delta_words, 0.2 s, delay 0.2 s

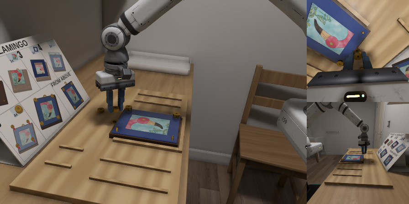R -95 357 676, 0 100 0, -85 0 -53, 24. Camera 444, 3 44 90, 100 -8 0

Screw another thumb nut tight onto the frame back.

R right 13 down 12 near 56 ccw 37 close 24
